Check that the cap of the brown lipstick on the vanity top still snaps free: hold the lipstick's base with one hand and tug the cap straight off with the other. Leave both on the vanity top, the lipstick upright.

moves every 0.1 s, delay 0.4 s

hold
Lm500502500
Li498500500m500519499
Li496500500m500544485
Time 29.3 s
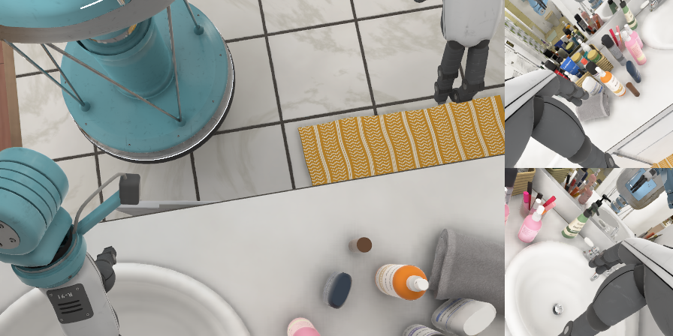C580 R458657238500600500519500402096t515488623i521606624m504606625e383627270 L548637309500600500481500598096t515512623i521394624m504394625e555639382

Li495500500m501555462
Lm502542456
Li498500500m502519468
hold
Lm500502493
Lm500500495
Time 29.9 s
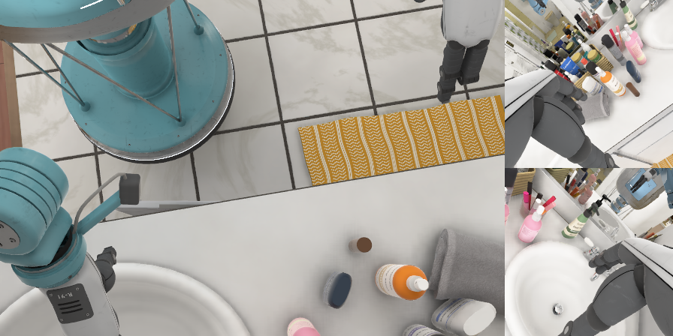C580 R458657238500600500519500402096t515488623i521606624m504606625e383627270 L548637309500600500481500598077t515512623i517395624m505446600e555639382

Rm500498500
Ri498500500m500481499
Ri496500500m500456485
Ri495500500m501444462
Rm502458456
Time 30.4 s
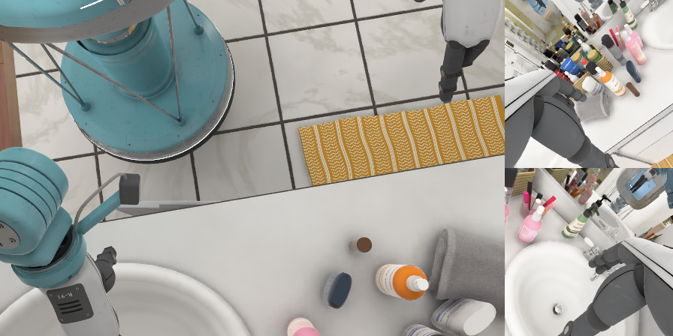C580 R458657238500600500519500402096t515488623i521606624m504606625e383627270 L548637309500600500481500598072t515512623i516395624m506457575e555639382

Ri498500500m502481468
hold
Rm501498493
Ri499499500m500500495
R501501500500500499500t500506501i499494501 L500502499500499501500t500494501i499506501
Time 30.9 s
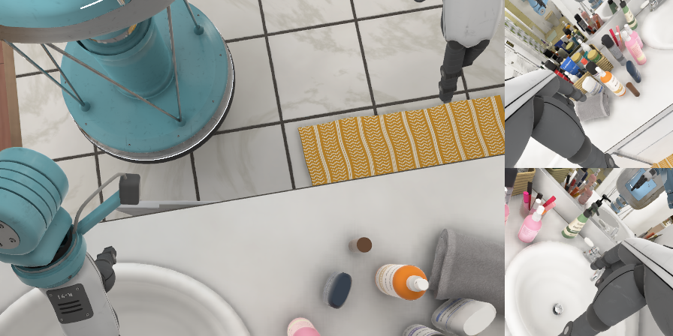C580 R458657238500600500519500402072t515488623i516604624m505545586e383627270 L548637309500600500481500598072t515512623i516395624m506456574e555639382

R503502501501500498500t500511501i500489501 L500504497499498502500t500489501i499511501
R507504503501499496500t500512501i500486501 L500509493497497504500t500488501i500511501
R512506505502499494500t500513500i500487500 L500514488495494506500t500487500i500512500
R517509507503498492500t500512500i500487500 L501521484493492508500t500487500i500513500
R520512508503498489500t500513500i500488500 L501526481492490510500t500487500i500513500
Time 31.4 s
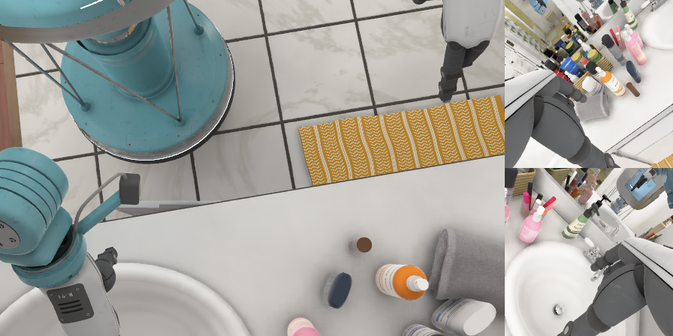C580 R459657238501600500519500402066t515491624i515601625m506544574e383627270 L548638308499600500480500598067t515509624i515398625m506456574e555640382

R523514508503498488500t500506500i500494500 L502530480491488512500t500494500i500505500
R523515509504497487500t500505500i500496500 L502532479491487512500t500484499i501515499m500500498
R524515509504497487500t500503500 L502533480491488512500t500497500i500504500m500501500
R523516509504497487500t500503500 L501534481490488512500t500498500m500500501
R523516509504498487500t500499500 L501534481490487512500m500500501
